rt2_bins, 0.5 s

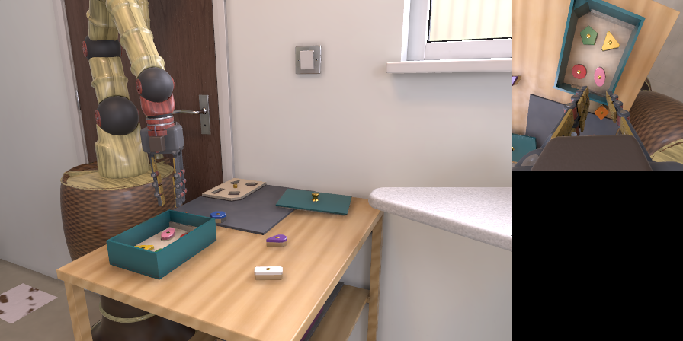R 390 -128 113, 2 2 -100, -89 -46 -3, 37. Camera 1128 -768 436, -57 78 -27, 81 58 -3

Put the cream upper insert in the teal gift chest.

0 101 218 130 139 109 135 200
